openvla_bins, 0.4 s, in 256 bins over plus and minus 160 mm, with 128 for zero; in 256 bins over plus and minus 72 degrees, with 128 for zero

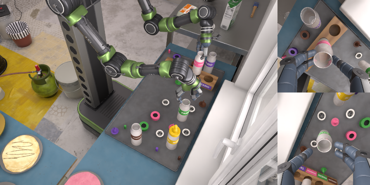R 243 31 1167, 1 61 80, -100 6 -4, 52, tips 0 -35 145, 12 34 146, -12 34 147. L 356 -217 1327, 0 61 79, 7 79 -61, 33, tips 0 25 145, 12 -25 146, -12 -25 146. Base. Camera 1137, -1 -61 -79

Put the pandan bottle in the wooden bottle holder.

128 141 143 127 128 129 106 128 128 128 128 128 128 128 128 128 127 136 138 128 128 128 36 128 128 128 128 128 128 128 128 128 128 128 128
